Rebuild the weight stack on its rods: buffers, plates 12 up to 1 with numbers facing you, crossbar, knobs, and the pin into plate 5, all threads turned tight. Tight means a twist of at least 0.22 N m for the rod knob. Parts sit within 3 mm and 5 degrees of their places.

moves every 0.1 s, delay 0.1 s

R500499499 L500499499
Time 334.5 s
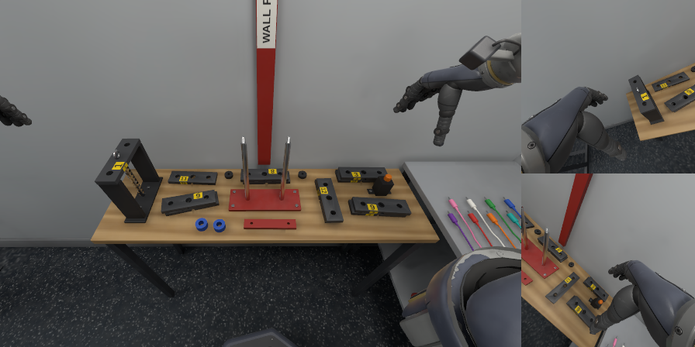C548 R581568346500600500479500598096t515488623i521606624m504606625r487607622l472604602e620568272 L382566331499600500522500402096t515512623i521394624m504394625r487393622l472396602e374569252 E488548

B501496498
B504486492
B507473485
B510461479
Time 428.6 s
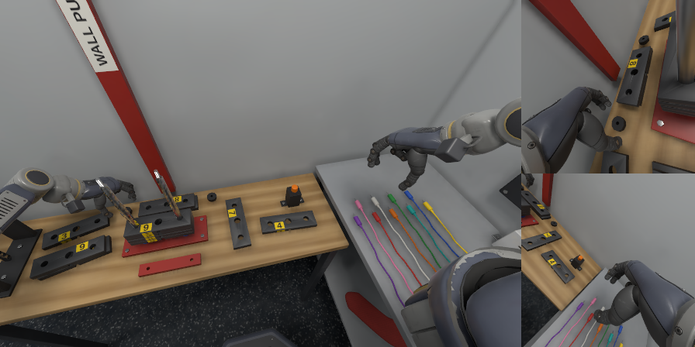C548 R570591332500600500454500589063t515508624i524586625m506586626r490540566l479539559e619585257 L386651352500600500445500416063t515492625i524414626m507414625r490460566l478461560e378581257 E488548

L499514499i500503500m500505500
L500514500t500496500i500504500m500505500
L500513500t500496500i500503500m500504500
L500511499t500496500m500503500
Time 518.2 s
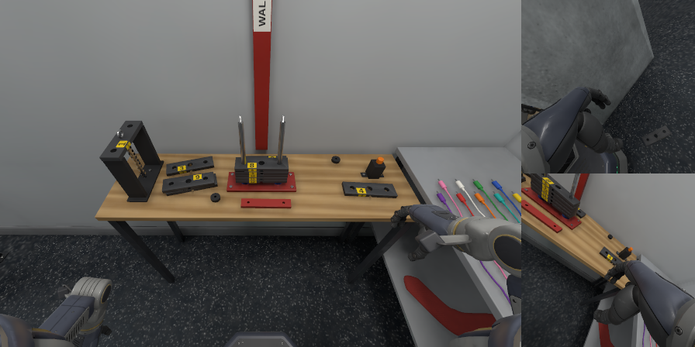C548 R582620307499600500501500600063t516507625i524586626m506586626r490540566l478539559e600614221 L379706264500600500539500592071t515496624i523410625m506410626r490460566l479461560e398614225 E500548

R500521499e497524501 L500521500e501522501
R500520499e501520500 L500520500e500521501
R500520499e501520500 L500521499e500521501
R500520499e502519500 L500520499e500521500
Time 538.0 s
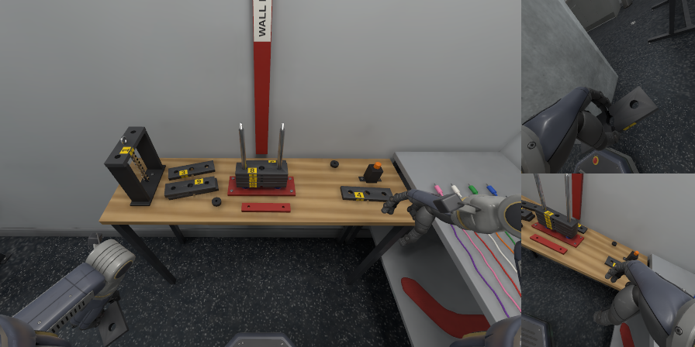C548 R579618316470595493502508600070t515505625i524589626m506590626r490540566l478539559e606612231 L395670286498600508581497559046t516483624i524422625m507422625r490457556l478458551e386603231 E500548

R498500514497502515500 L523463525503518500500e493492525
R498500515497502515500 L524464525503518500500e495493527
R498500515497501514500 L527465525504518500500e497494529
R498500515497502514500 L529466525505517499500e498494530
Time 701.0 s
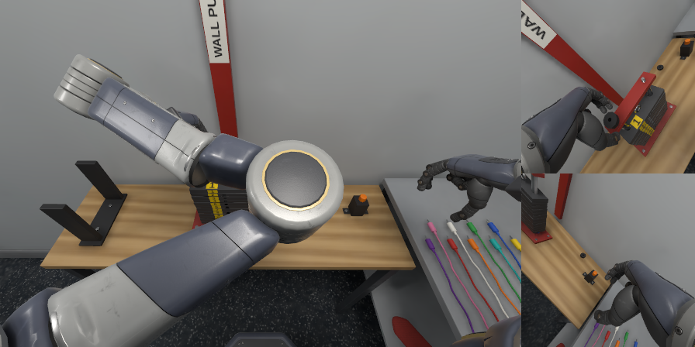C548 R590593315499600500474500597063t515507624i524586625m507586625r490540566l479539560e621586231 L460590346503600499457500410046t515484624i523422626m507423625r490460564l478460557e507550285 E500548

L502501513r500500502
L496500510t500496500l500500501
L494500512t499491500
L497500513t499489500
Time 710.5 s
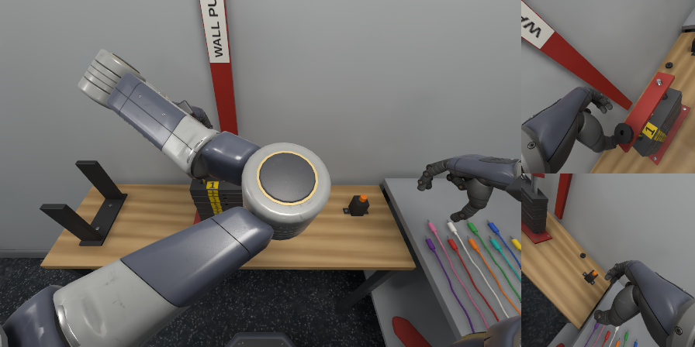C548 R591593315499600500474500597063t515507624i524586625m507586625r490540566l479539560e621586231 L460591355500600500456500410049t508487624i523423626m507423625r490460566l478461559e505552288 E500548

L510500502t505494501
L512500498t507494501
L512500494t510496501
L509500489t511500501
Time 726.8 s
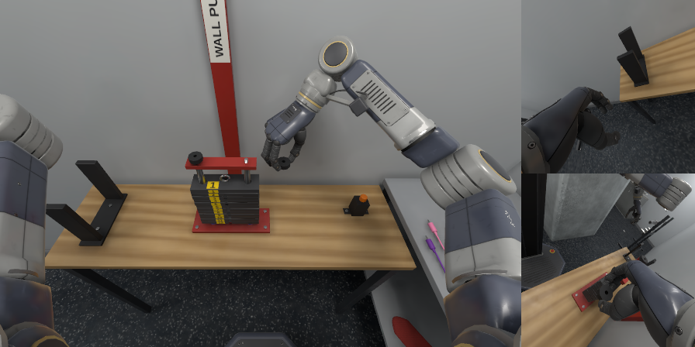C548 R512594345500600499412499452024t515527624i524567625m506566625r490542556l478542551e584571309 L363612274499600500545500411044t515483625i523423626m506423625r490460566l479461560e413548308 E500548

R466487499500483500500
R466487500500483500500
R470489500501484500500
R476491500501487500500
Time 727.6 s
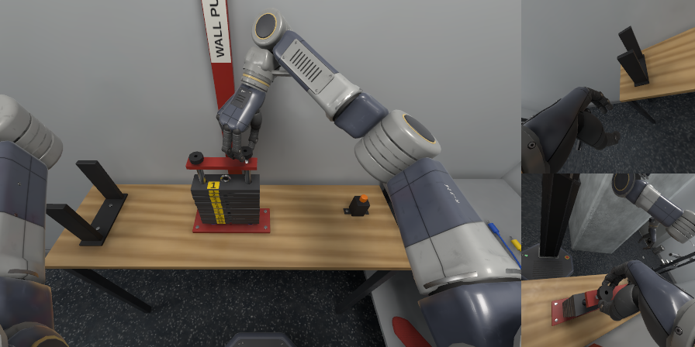C548 R491586345500600499436499423024t515527624i524567625m506566625r490542556l478542551e554560316 L363612273499600500545500411044t515483625i523423626m506423625r490460566l479461560e414548308 E500548

hold
hold
hold
hold
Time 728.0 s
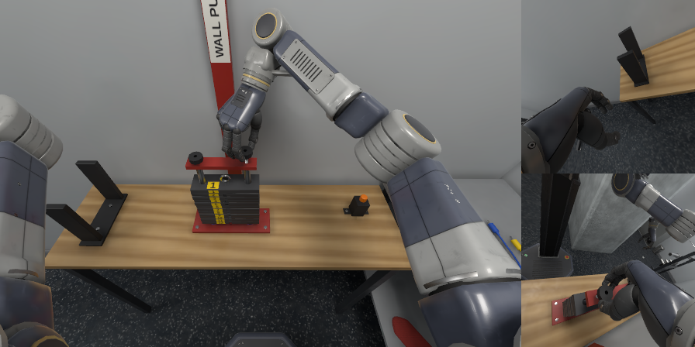C548 R491586345500600499436499423024t515527624i524567625m506566625r490542556l478542551e554560316 L363612273499600500545500411044t515483625i523423626m506423625r490460566l479461560e414548308 E500548

hold
R503500499
hold
hold
R501499498
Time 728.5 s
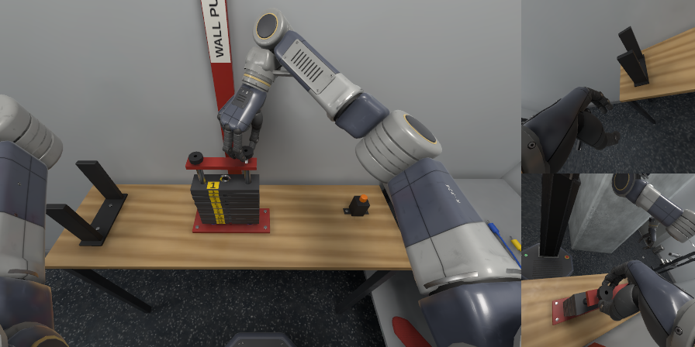C548 R491586345500600499436499423024t515527624i524567625m506566625r490542556l478542551e554560316 L363612273499600500545500411044t515483625i523423626m506423625r490460566l479461560e414548308 E500548

hold
R501501498501500500500
R501504499502500500500i498488497r500501500
R502506499
R502506498e502500500 Le502499501
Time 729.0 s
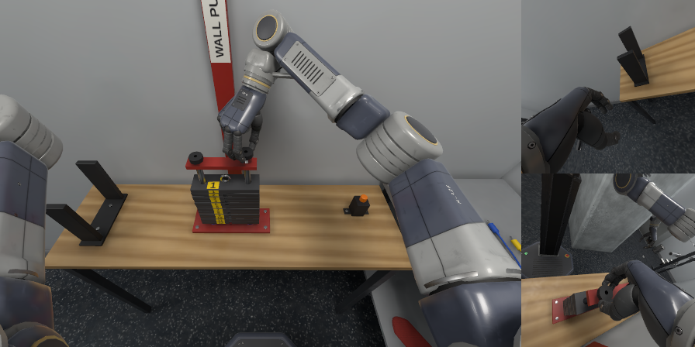C548 R491588345500600501436501423024t515527624i524567625m506566625r490543556l478542551e555560316 L363612273499600500545500411044t515483625i523423626m506423625r490460566l479461560e414548308 E500548

R501505499
R501504499
R501504498
hold
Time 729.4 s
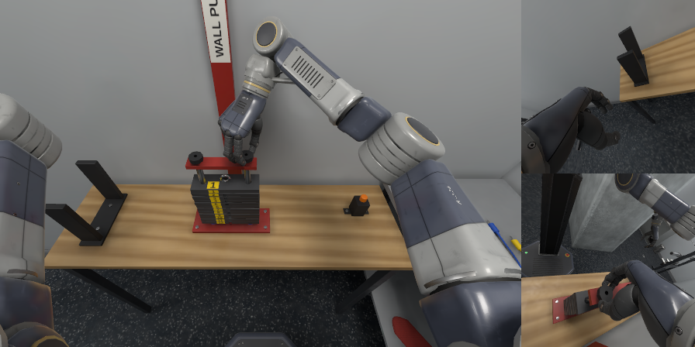C548 R491590345500600501436501423024t515526624i524567625m506565625r490543556l478542551e556561316 L363612273499600500545500411044t515483625i523423626m506423625r490460566l479461560e414548308 E500548

hold
R502501499500506500500t503529490i498485495m500488495
R502501499500515500500t503530488i497484494m500487494
R502501499500525500500t504531488
R502501499500533500500e533510495
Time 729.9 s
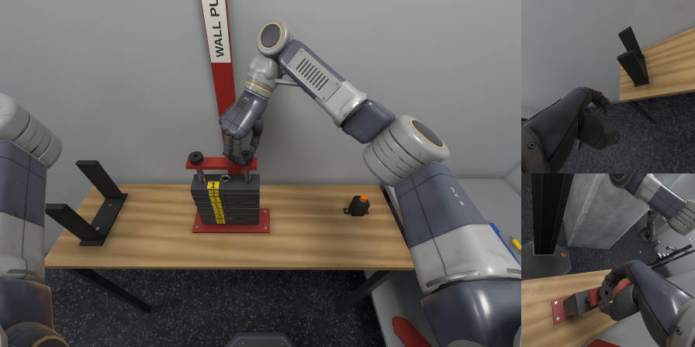C548 R491590345500600501428501430024t514527624i524566625m507565625r490543556l478542551e559563316 L363612274499600500545500411044t515483625i523423626m506423625r490460566l479461560e414548308 E500548

R502501499500539500500
R502501499500542500500
R501501499500542500500e532502490
R501501499500539500500
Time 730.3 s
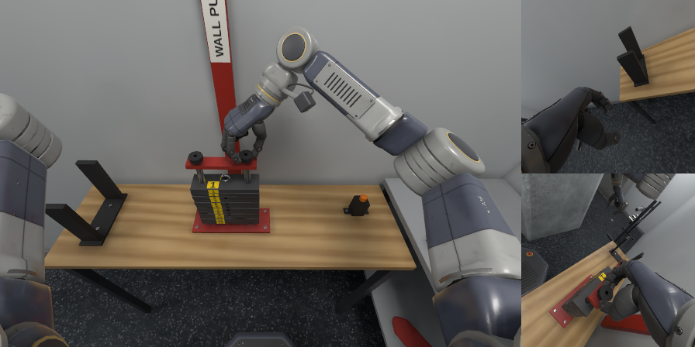C548 R491590346501600500401501487024t514527624i523566625m507565625r490543556l478542551e577566312 L363612274499600500545500411044t515483625i523423626m506423625r490460566l479461560e414548308 E500548

R501501499500525500500
hold
R501501499500502500500
hold
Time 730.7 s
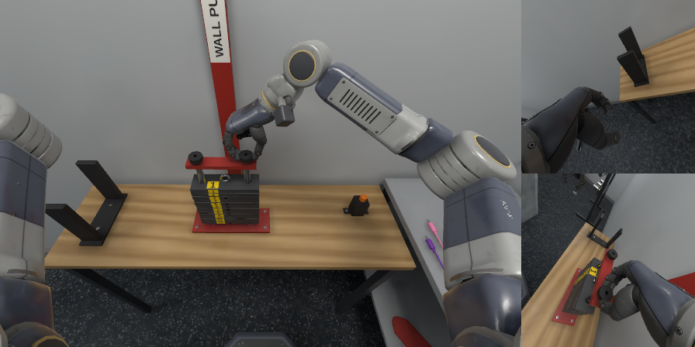C548 R491590346501600500401501516024t514527624i523566625m507565625r490543556l478542551e581565311 L363612274499600500545500411044t515483625i523423626m506423625r490460566l479461560e414548308 E500548

L501499499
Rt503523492i499488496m499490496
Rt501508498i500496499m500496499
Rt500499500i500501500m500501500
Rt500498500i499502500m500502500
Rt500498500i499503500m500503500
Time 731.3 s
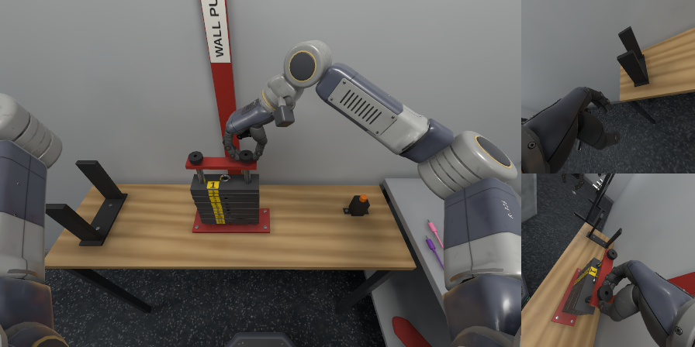C548 R491590346501600500401501517028t514524624i523568625m507567625r490543556l478542551e581565311 L363612274499600500545500411044t515483625i523423626m506423625r490460566l479461560e414548308 E500548

Rt500497500i500504500m500504500
Rt500491500i500510500m500510500r500498503l500498504
Rt501492500i501507500m500508500r500497504l500499503
Rt501495500r500500505l501498506
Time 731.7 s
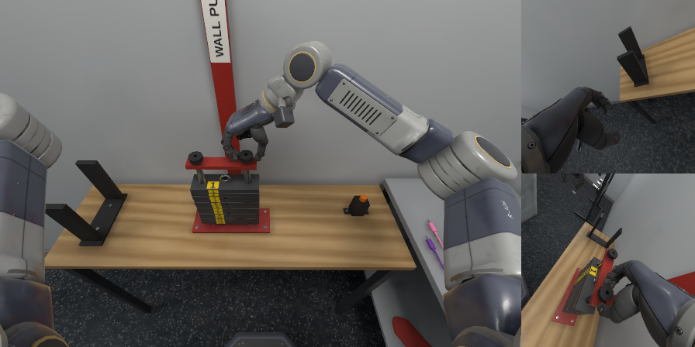C548 R491590345501600500401501517044t515517624i523577625m507576625r490541559l478540553e581566310 L363612274499600500545500411044t515483625i523423626m506423625r490460566l479461560e414548308 E500548

Rr500500503l501499504
R500499499r500500502l500500503
R493498500500500501500r500500502l500500502
R486498500t500501500r500500502
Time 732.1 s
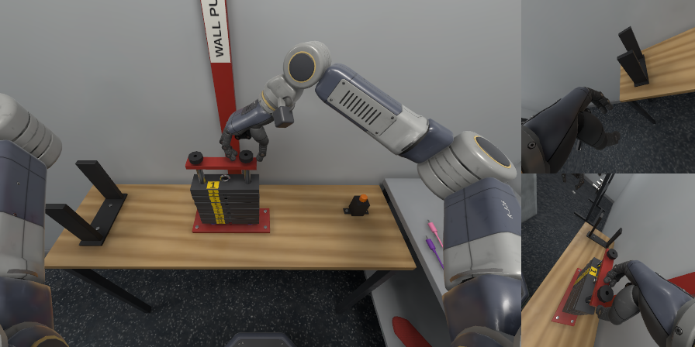C548 R491590346501600500401501517046t515515624i524577625m507577625r490541562l478539557e581566310 L363612274499600500545500411044t515483625i523423626m506423625r490460566l479461560e413548308 E500548

R487499496500500501500r500500502
R491499491r500500502l501500501
R490499490t502508500
R487500492t502510500r500499501
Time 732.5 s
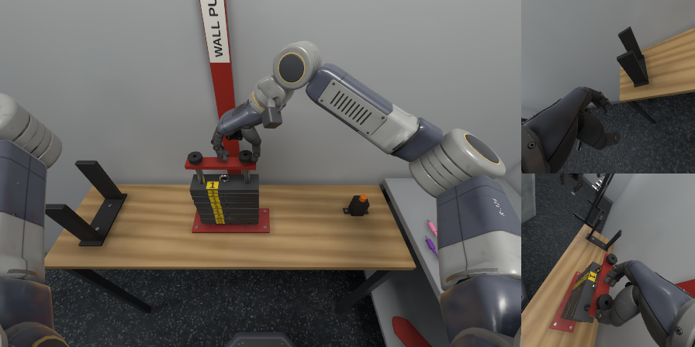C548 R486590344500600500401500517054t513508624i524577625m507577625r490541565l479539559e577565312 L363612274499600500545500411044t515483625i523423626m506423625r490460566l479461560e413548308 E500548

R486500497t502513500r500499501e492495503
R487500503t500515500e491496503
R490500508t497515499
R493500510t494511499
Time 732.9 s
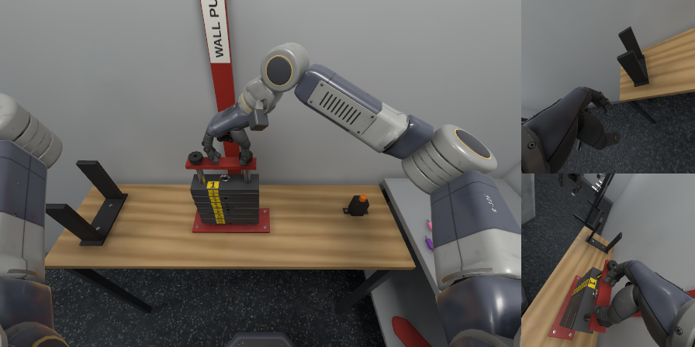C548 R480590344500600499401500517044t522518625i524577625m507577625r490540566l479539559e573564314 L363612274499600500545501411044t515483625i523423626m506423625r490460566l479461560e414548308 E500548

R499500512t491507499
R504500512t492501500
R508500510t493497500
R510500507t496494500
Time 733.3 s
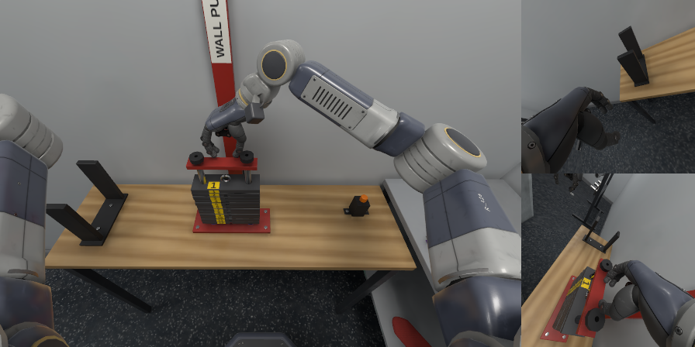C548 R480590349500600500401500517035t513527623i524577625m507577625r490540566l479539559e572564314 L363612274499600500545500411044t515483625i523423626m506423625r490460566l479461560e414548308 E500548

R512500503t498492501
R513500499t500489501
R513500495t502487501
R512500491t504487501
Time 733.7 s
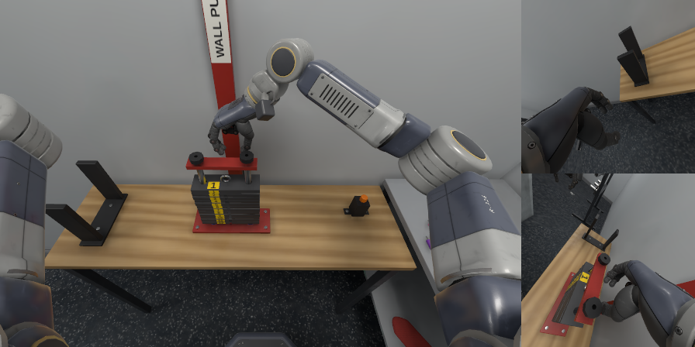C548 R485590350500600500401500517040t509522623i524577625m507577625r490540566l479539559e575565313 L363612273499600500545500411044t515483625i523423626m506423625r490460566l479461560e414548308 E500548

R509500487t506489501
R504499485t508492501
R499499485t509497501e503499499
R495499487t509501501e501497500
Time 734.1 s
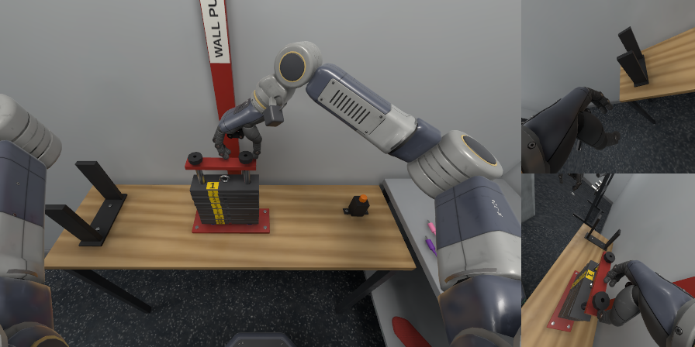C548 R487591346500600500401500517053t511509624i524577625m507577625r490540566l479539559e577566312 L363612273499600500545500411044t515483625i523423626m506423625r490460566l479461560e413548308 E500548

R491499490t507504501
R489500493t505507500
R488500497t503510500
R488500501t501512500
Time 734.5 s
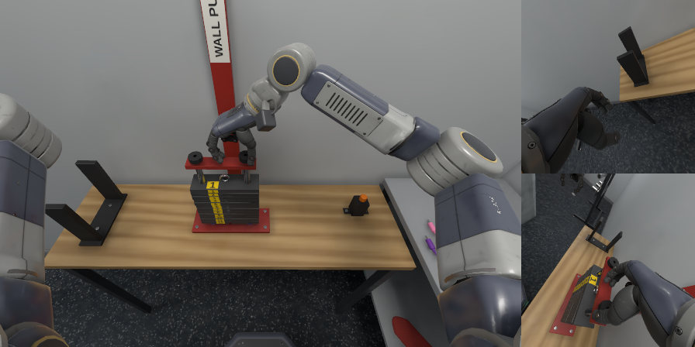C548 R483590343500600500401500517055t521507625i524577625m507577625r490540566l479539559e575565313 L363612274499600500545500411044t515483625i523423626m506423625r490460566l479461560e413548308 E500548

R490500506t498513500
R493500510t495512499
R498500512t493509499
R503500513t491504499
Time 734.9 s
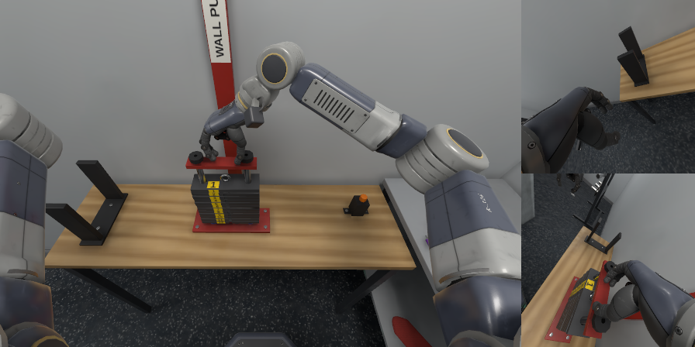C548 R479590346500600499401500517041t524521624i524577625m507577625r490540566l479539559e573565314 L363612274499600500545500411044t515483625i523423626m506423625r490460566l479461560e414548308 E500548

R508500511t490499500
R511500508t490495500
R514501504t492491501
R515501500t495489501e510501497
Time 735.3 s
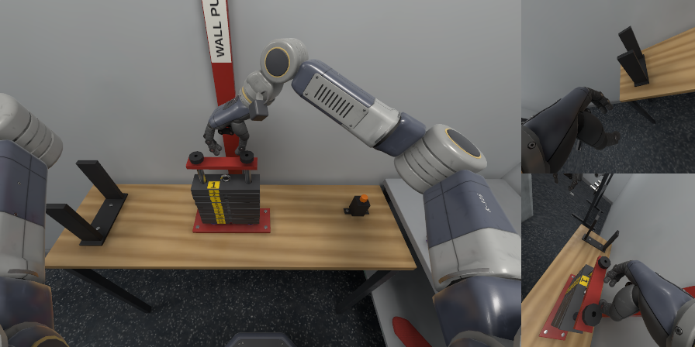C548 R482590350500600500401500517035t512527623i524577625m507577625r490540566l479539559e573565313 L363612274499600500545500411044t515483625i523423626m506423625r490460566l479461560e414548308 E500548

R514501495t499487501e510501497
R511500491t502487501e509502497
R508500488t505489501e509501497
R504500486t507492501
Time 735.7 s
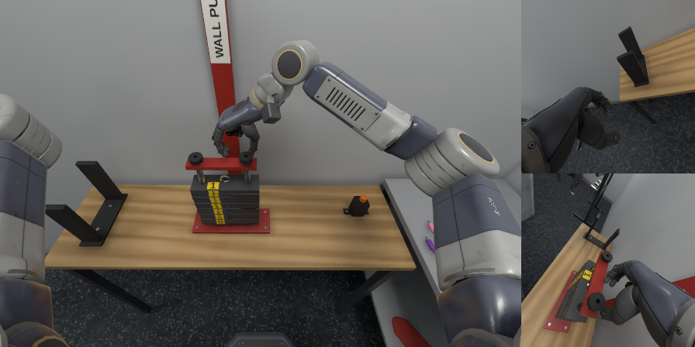C548 R487591348500600500401500517048t507514623i524577625m507577625r490540566l479539559e577565312 L363612273499600500545500411044t515483625i523423626m506423625r490460566l479461560e413548307 E500548

R499499486t509496501
R495499487t509500501
R491500490t508504501
R489500492t506507501
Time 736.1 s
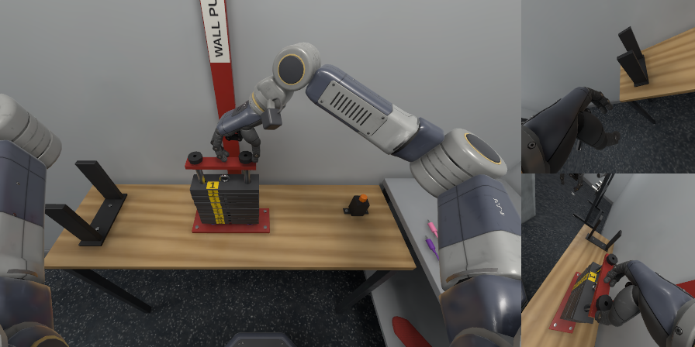C548 R485591344500600500401500517056t515506624i524577625m507577625r490540566l479539559e577565312 L363612273499600500545500411044t515483625i523423626m506423625r490460566l479461560e413548308 E500548

R488499496t504510500
R488500501t501512500
R490500506t498513499
R493500510t495513499
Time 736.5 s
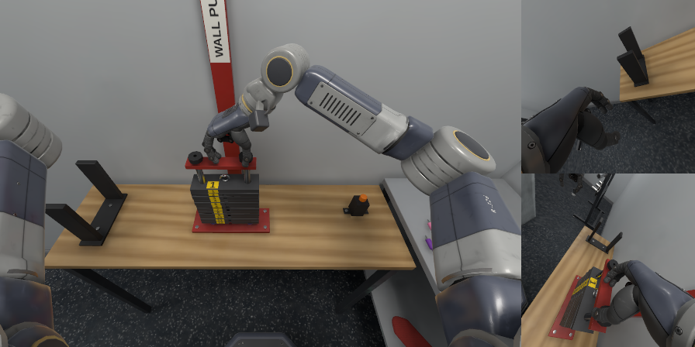C548 R480591344500600499401500517050t524512625i524577625m507577625r490540566l479539559e573565314 L363612274499600500545500411044t515483625i523423626m506423625r490460566l479461560e414548308 E500548

R498500513t493510499
R503500514t491505500
R508500511t490500500
R511501508t491495500
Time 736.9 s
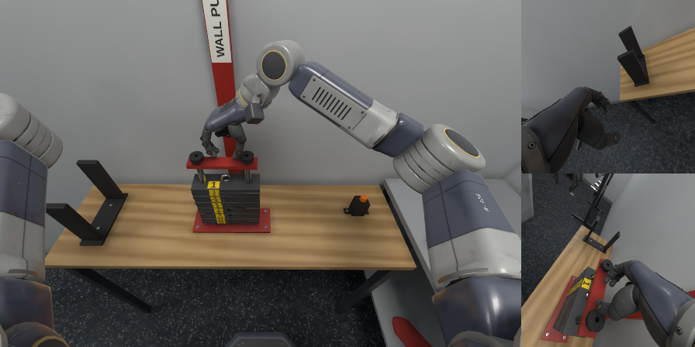C548 R480590349500600500401500517035t518527623i524577625m507577625r490540566l479539559e572565314 L363612274499600500545500411044t515483625i523423626m506423625r490460566l479461560e414548308 E500548

R513501504t493492501
R514500500t495489501e510499497
R514500495t498487501
R512500491t502487501
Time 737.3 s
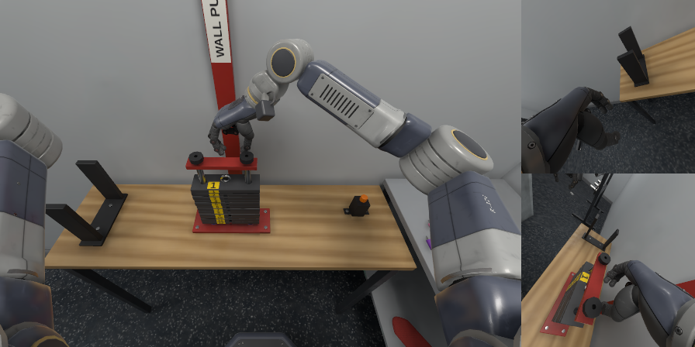C548 R484591350500600500401500517038t509524623i524577625m507577625r490540566l479539559e574565313 L363612273499600500545500411044t515483625i523423626m506423625r490460566l479461560e414548308 E500548

R508500488t505489501
R506500486t507492501
R511499488t509496501
R516498492t509500501
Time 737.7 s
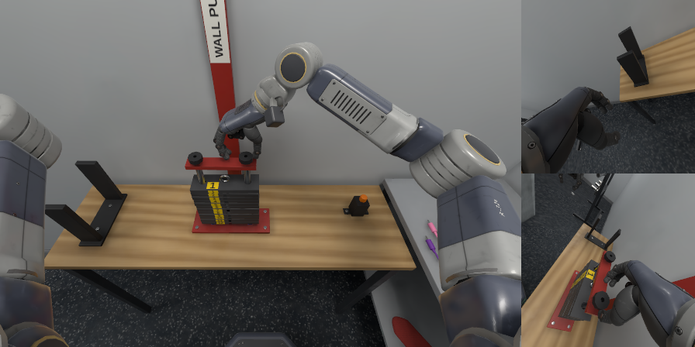C548 R488591346500600500401500517052t511510624i524577625m507577625r490540566l479539559e578566311 L363612273499600500545500411044t515483625i523423626m506423625r490460566l479461560e413548308 E500548

R512498497t503504500
R505499499t500505500
Rt498505499
Rt499503500
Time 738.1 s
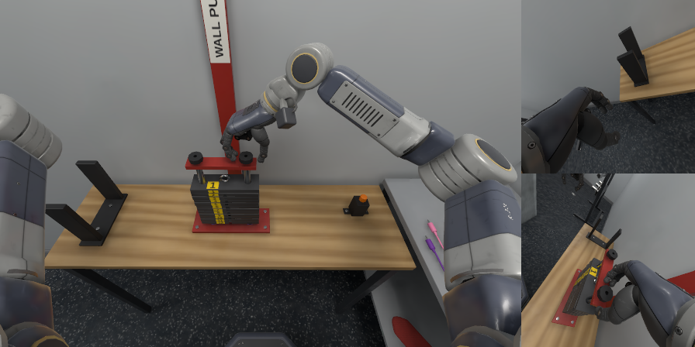C548 R491590345500600500401500517047t516515624i524577625m507577625r490540566l479539559e582567310 L363612274499600500545500411044t515483625i523423626m506423625r490460566l479461560e413548308 E500548

R499499499
R492500500
R485502501
R487502497
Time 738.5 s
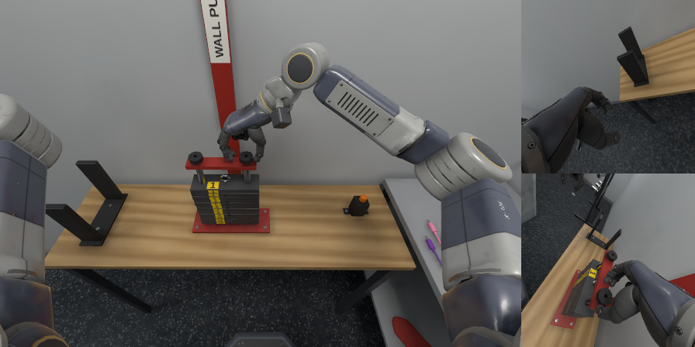C548 R488591346500600500401500517049t515513625i524577625m507577625r490540566l479539559e578566311 L363612274499600500545500411044t515483625i523423626m506423625r490460566l479461560e413548308 E500548

R491500492
R490500491t501507499e498496501
R488500493t502510499e495496502
R487500497t502513499
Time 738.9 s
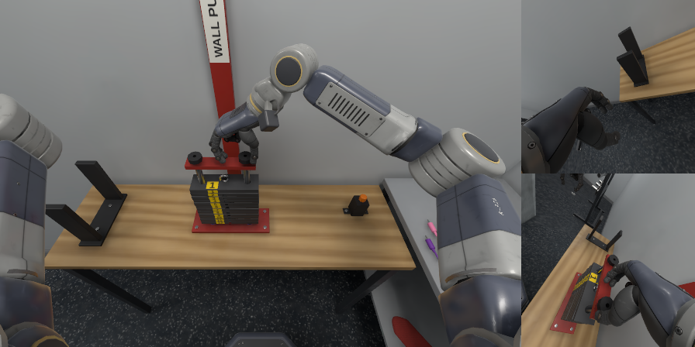C548 R484591344500600500401500517056t514506624i524577625m507577625r490540566l479539559e577565312 L363612274499600500545500411044t515483625i523423626m506423625r490460566l479461560e413548308 E500548

R486500501t501516499
R488500507t498518499
R493500511t495513499
R499500513t492508500
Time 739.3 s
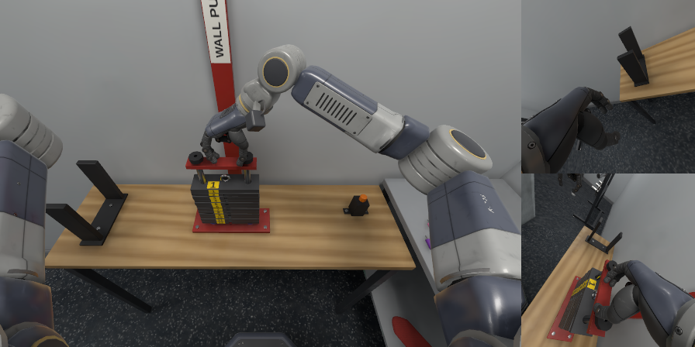C548 R480591345500600500401500517039t520523623i524577625m507577625r490540566l479539559e573565314 L363612274499600500545500411044t515483625i523423626m506423625r490460566l479461560e414548308 E500548

R504500512t492502500
R508500510t493497501
R511500507t495493501
R512500503t498492501
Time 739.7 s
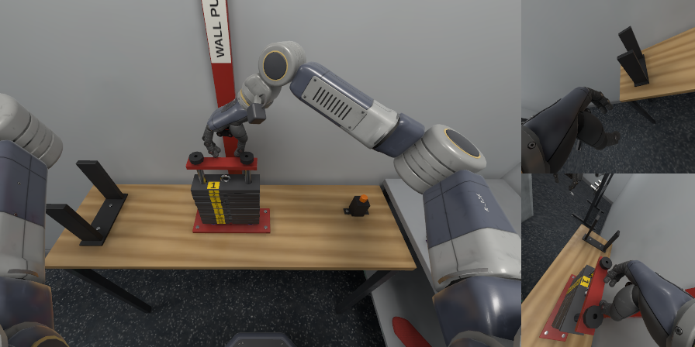C548 R481591350500600500401500517036t512526623i524577625m507577625r490540566l479539559e572565314 L363612274499600500545500411044t515483625i523423626m506423625r490460566l479461560e414548308 E500548

R513500499t500490501
R513500495t502488501
R512500491t504487501
R509500487t506488501
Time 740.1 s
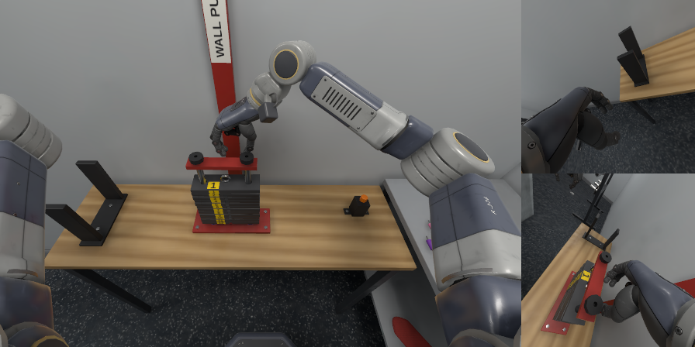C548 R486591349500600500401500517044t508518624i524577625m507577625r490540566l479539559e576566312 L363612273499600500545500411044t515483625i523423626m506423625r490460566l479461560e414548307 E500548

R504499485t508492501e508501497
R499499485t509496501e503499499
R494499486t509501500e500500500
R491500490t507504500e495499502
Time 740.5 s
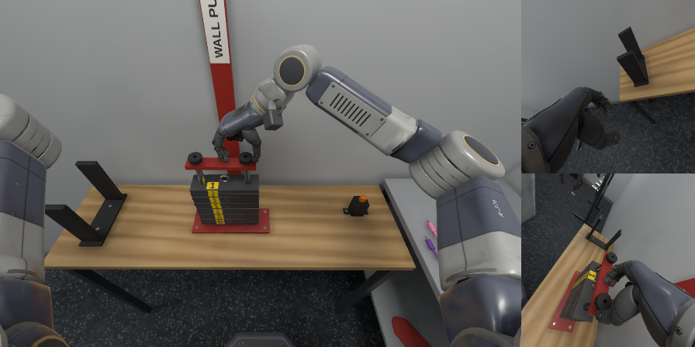C548 R486591344500600500401500517055t514507624i524577625m507577625r490540566l479539559e578566312 L363612273499600500545500411044t515483625i523423626m506423625r490460566l479461560e413548308 E500548

R489499493t505507500e492498503
R488499497t503509500e491499503
R489499502t500511500e491498503
R490500506t498512500
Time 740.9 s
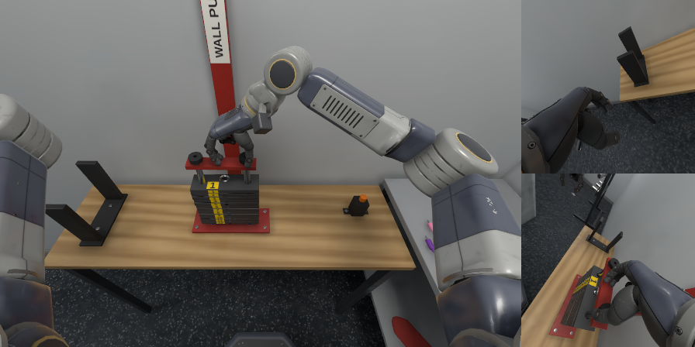C548 R482592343500600500401500517054t521508625i524577625m507577625r490540566l479539559e576566313 L363612274499600500545500411044t515483625i523423626m506423625r490460566l479461560e413548308 E500548

R493499509t495512499
R497499512t493512499
R501500514
R506500515t489508500
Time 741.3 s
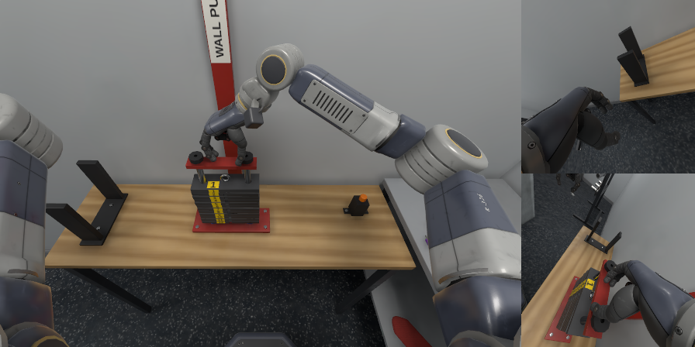C548 R479591347500600500402500517040t526522624i524577625m507577625r490540566l479539559e572565315 L363612274499600500545501411044t515483625i523423626m506423625r490460566l479461560e414548309 E500548

R511501512t487501500
R515501506t486495500
R515501500t490492501
R515501495t494487501
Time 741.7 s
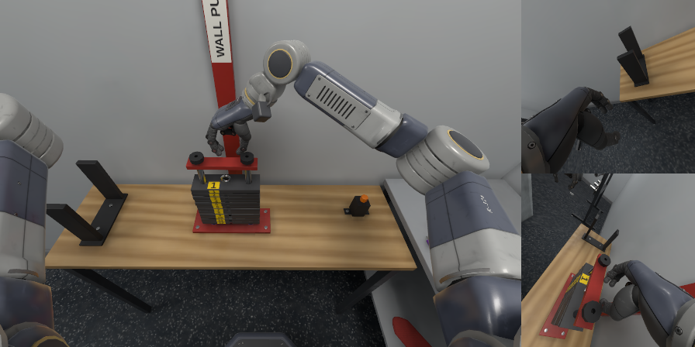C548 R483591350500600500402500517035t511527623i524577625m507577625r490540566l479539559e573565313 L363612274499600500545500411044t515483625i523423626m506423625r490460566l479461560e414548308 E500548

R511499490t499489501
R507499488t503488501
R505499488t506493501e508500497
R511498489t509495501e511499496
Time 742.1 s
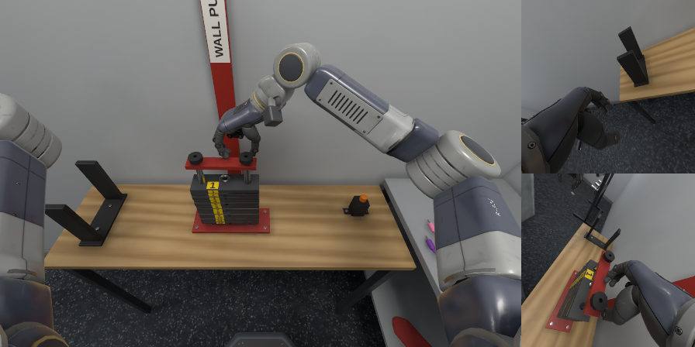C548 R487592347500600500401500517049t505513623i524577625m507577625r490540566l479539559e578566311 L363612273499600500545500411044t515483625i523423626m506423625r490460566l479461560e413548307 E500548

R516497491t510498501e513500495
R513498496t506502500
Rt502504500
hold
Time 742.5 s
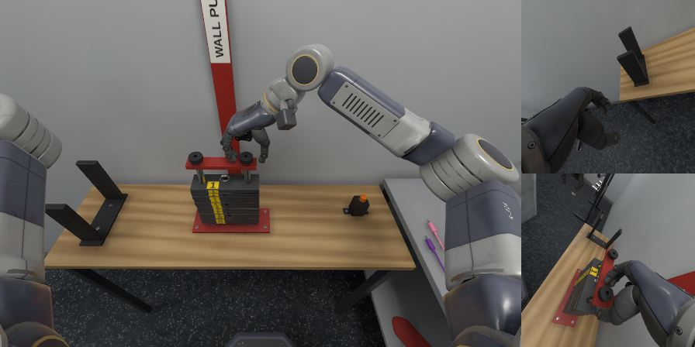C548 R491591345500600500401500517048t515514624i524577625m507577625r490540566l479539559e582566310 L363612274499600500545500411044t515483625i523423626m506423625r490460566l479461560e413548308 E500548

hold
hold
Rt500501500
Rt500508500i500492500m500492500
